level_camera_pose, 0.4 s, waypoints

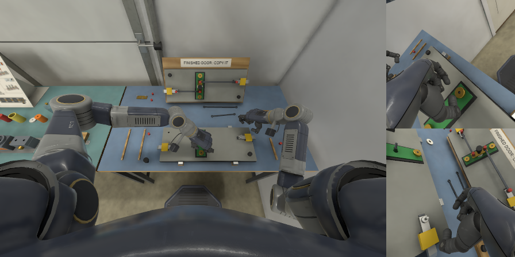R 278 582 342, 0 100 0, -70 0 71, 27, tips 16 18 107, 16 76 107, 7 44 74, -10 40 66, -21 39 59. L 41 605 226, 0 100 1, -95 -1 31, 13, tips 17 -27 105, 18 -66 106, 6 -44 73, -10 -40 65, -21 -39 59. Base. Head 0 60. Camera 692, 0 87 50, 100 0 0
R569646335500600500430500571027t500500500i500500500m500500500r500500500l500500500 L510651307500600501405499531013t500500500i500500500m500500500r500500500l500500500 B500500500 E500500

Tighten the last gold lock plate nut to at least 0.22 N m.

Rt499500499 L510654306499600500403499476018t500503501i499496501m500500501r500500501l500501501 E500499
